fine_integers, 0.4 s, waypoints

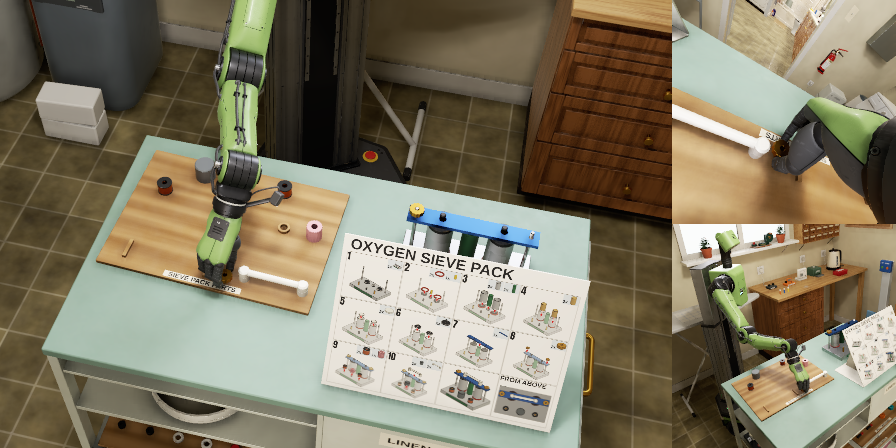R 655 -464 25, 0 0 -100, 71 -71 0, 15, tips 15 26 125, 15 68 126, 7 43 74, -10 41 66. Base. Camera 1708 -687 1500, -58 25 -78, 35 94 4
65507,-46440,2478,-28996,-12000,21,1495,1514,2587,12475,1530,6836,12562,668,4327,7358,-993,4067,6616,0,0,0

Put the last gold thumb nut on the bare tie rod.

65516,-46452,2490,-29009,-11993,29,0,1608,3560,12255,1660,5855,12345,668,4327,7158,-993,4067,6366,-2,0,-1
